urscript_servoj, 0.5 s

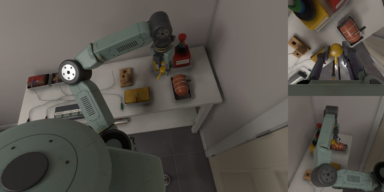R joints -44 116 67 106 57 102 -47, 618 -124 187, -1 0 -100, -41 -91 0, 35. Torso joints 608. Base. Camera 187 -209 837, 39 21 -90, 17 -97 -16
servoj([-0.7627, 2.0321, 1.1772, 1.8458, 1.0029, 1.7853, -0.8201])
rq_move(180)
set_torso([0.608])
set_base([0.000, 0.000, 0.0000])

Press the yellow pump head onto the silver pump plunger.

servoj([-0.6803, 2.0724, 1.2448, 1.5371, 1.0602, 1.8788, -0.9782])
rq_move(199)
